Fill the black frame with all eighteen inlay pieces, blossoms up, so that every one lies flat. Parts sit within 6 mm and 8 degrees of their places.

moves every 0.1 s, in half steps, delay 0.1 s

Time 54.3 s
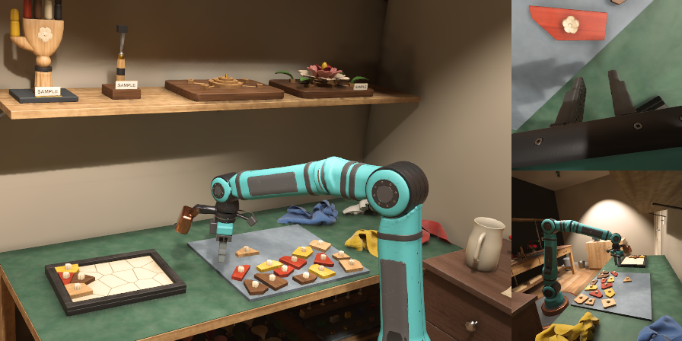C518 R492705668500600500504500400030

R579512525
R556514517
R536514511
R520518506
R511518502
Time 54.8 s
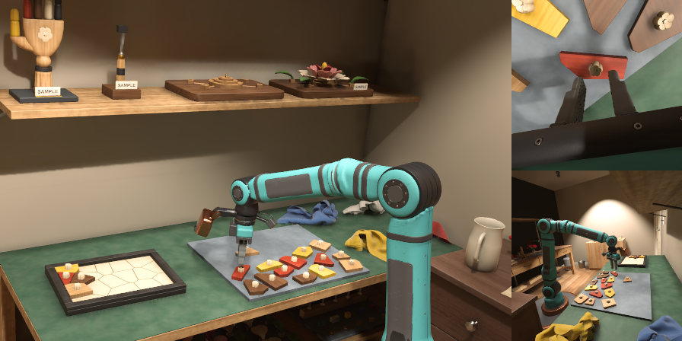C518 R505708672500600500504500400030

hold
R501506498
hold
hold
hold
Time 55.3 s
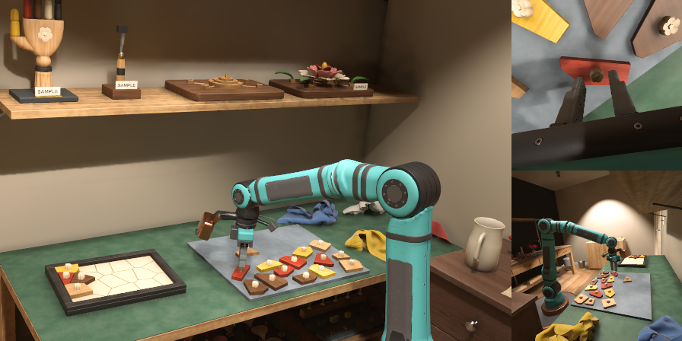C518 R505711672500600500504500400030

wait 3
R501498498
hold
hold
R501508498
R501518498
R501524498
R501522498
R501516498
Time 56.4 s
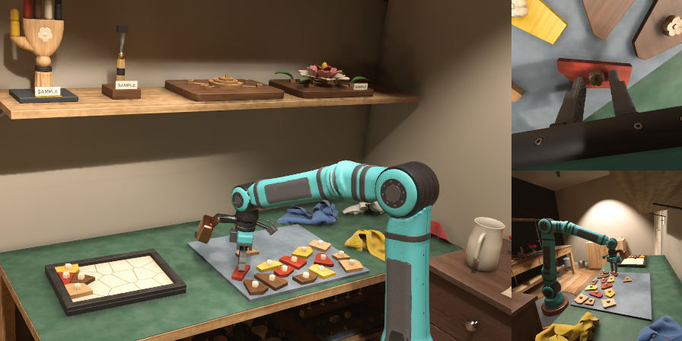C518 R505714672500600500504500400030

R501510498
hold
hold
hold
R502498501500500500470
hold
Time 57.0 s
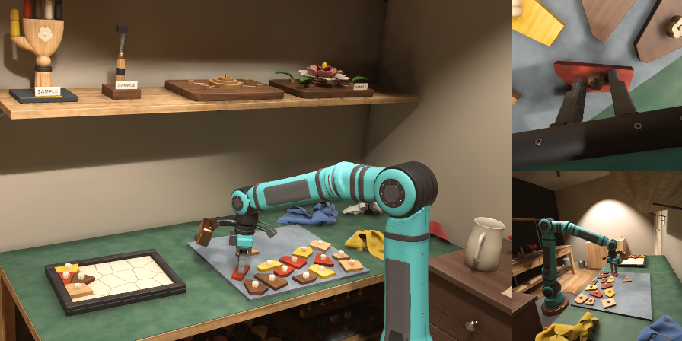C518 R505716672500600500504500400030

hold
R501498498
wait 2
R501486498
R501474498
R493456493500502500500
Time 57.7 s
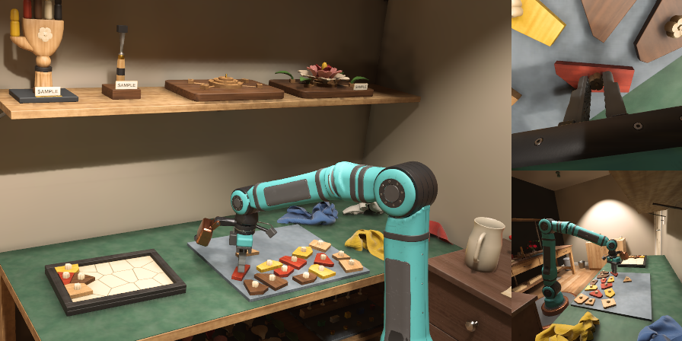C518 R505715672500600500504500400017

R480446487500504500500
R456442472500510500500
R432446461500514500500
R409458446500520500500
R390468434500522500500
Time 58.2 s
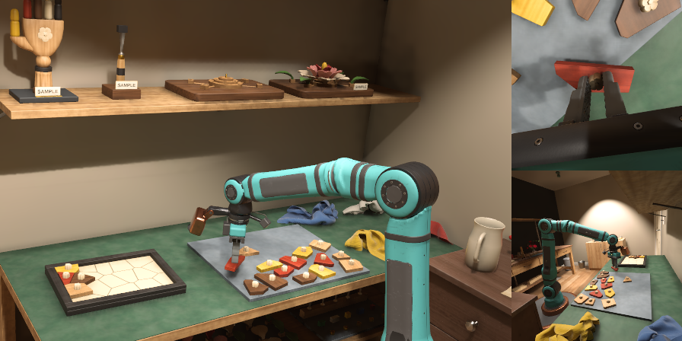C518 R498705668500600500499500400017

R380480428499526502500
R373486423499526502500
R373492423499528502500
R373494423499526502500
R372496425499526502500
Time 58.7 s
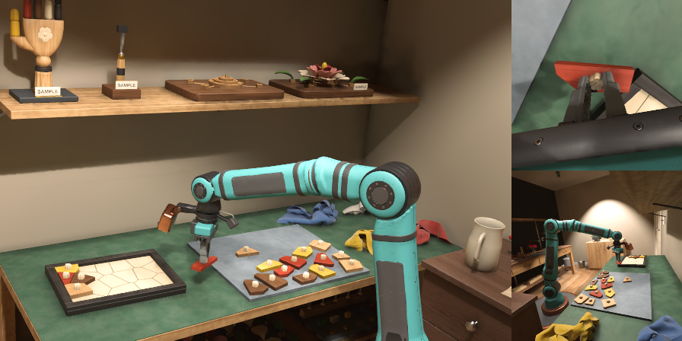C518 R474702654501600500481500402017

R372498425499526502500
R372498425500528500500
R373498423502528501500
R373496423502528501500
R373496423499526502500
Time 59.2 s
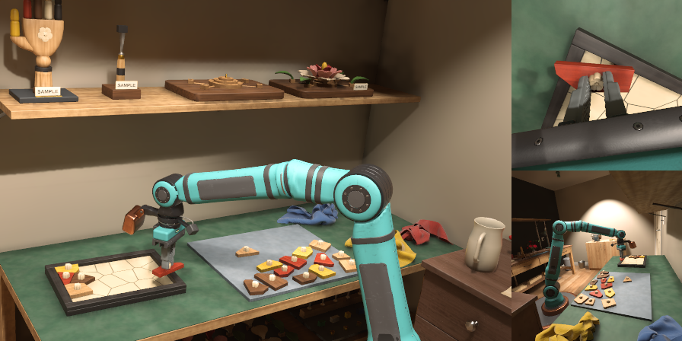C518 R449702640501600500463500407017

R372496425499526502500
R372498425499526502500
R373500423499528502500
R375502425499526502500
R383506430499524502500
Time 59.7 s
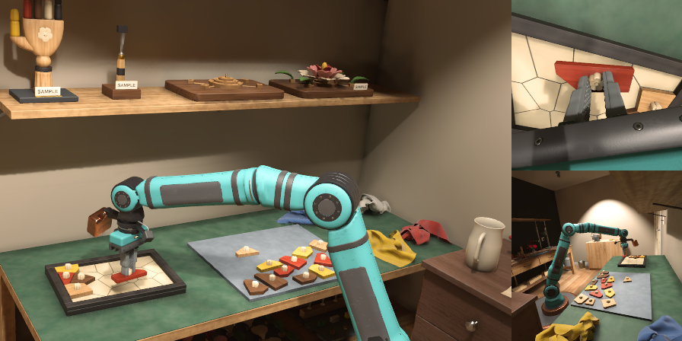C518 R423702625500600500447500415017

R395510437500522500500
R415514448500520500500
R433518460500516500500
R455522471499512502500
R471524482
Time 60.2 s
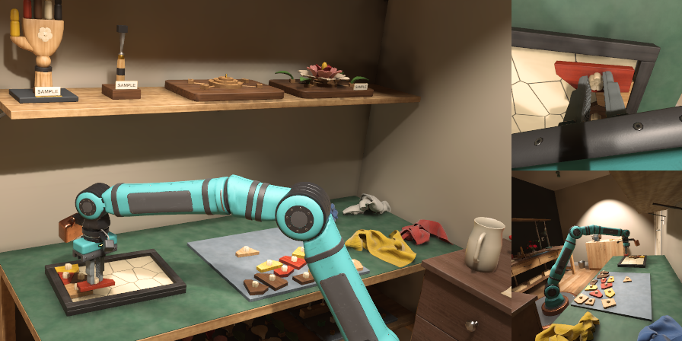C518 R404705614501600500436500423017

R487522491
R496520495
R499512497
hold
hold
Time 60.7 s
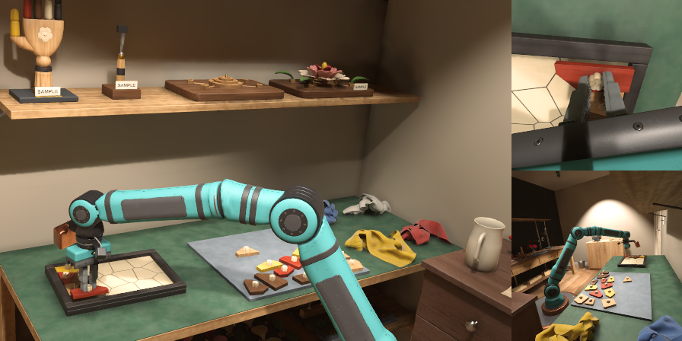C518 R401710612500600499434500425017

hold
hold
hold
hold
R504496500
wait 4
R503498499
R503502499
R503508499
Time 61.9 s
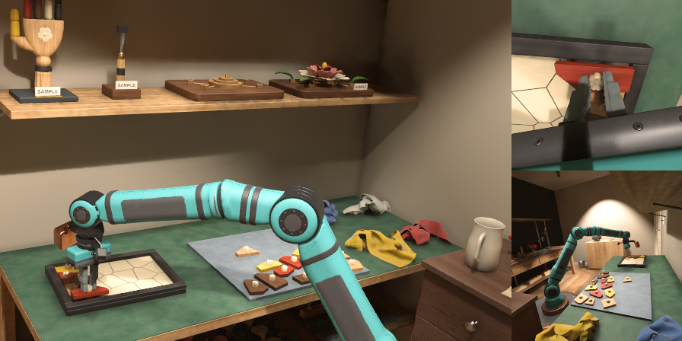C518 R402710613500600499434500425017

R503514499
R503516499
R502514501
R502510501
R500506500
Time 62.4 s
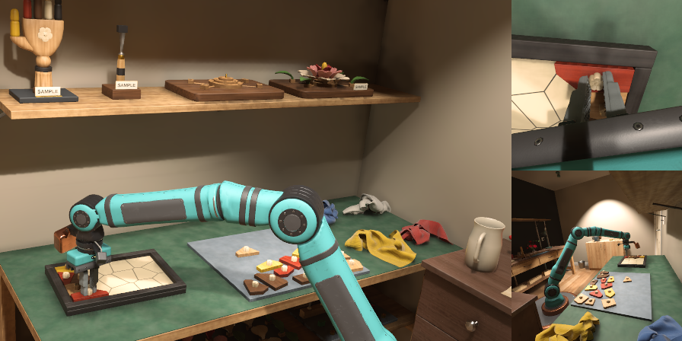C518 R402713613500600499434500425017

hold
hold
hold
R503498499500500500513
hold
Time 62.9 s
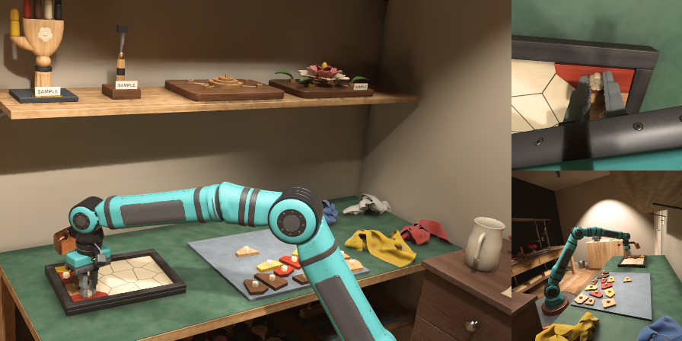C518 R401714613500600500434500425017

hold
R503496499
R503494499
R503482499
R504472500
R513462506
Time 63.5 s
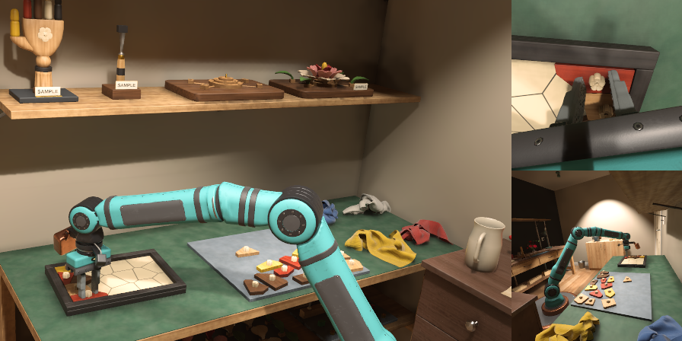C518 R401714613500600499434500425030

R526460512502498501500
R548462526
R572466539
R597474553500498500500
R618480564500496500500
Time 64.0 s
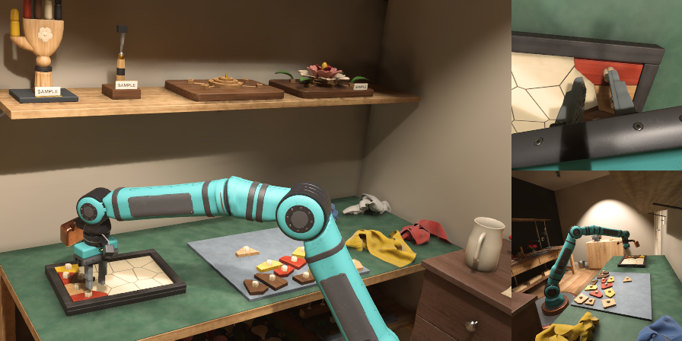C518 R407707616500600500435500424030

R628486568
R633490574500496500500
R634494572
R636496573500496500500
R636496573
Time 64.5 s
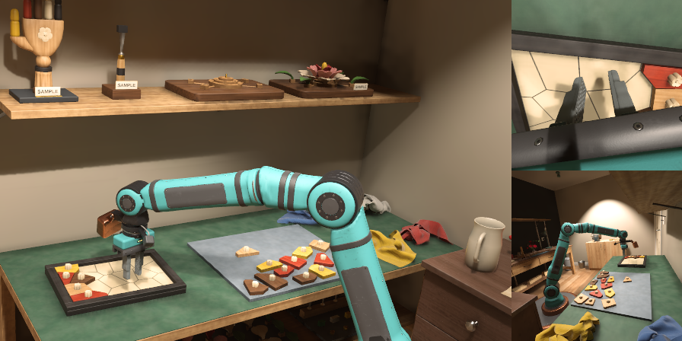C518 R431705629500600500436499423030

R636496573501496498500
R633496574501496498500
R633496574501496498500
R636496573500496500500
R636496573500496500500
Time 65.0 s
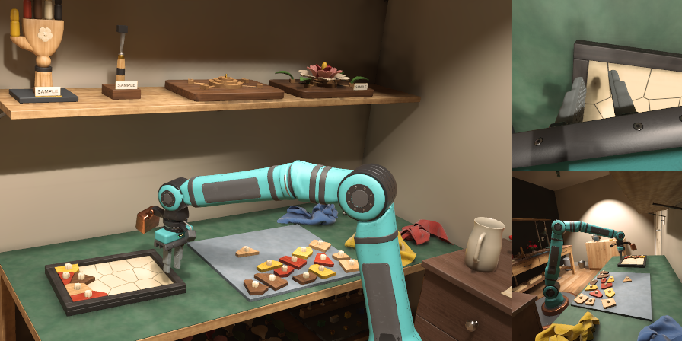C518 R457705643500600500438500421030

R636498573
R633498574501496498500
R633498574
R636498573501496498500
R636496573
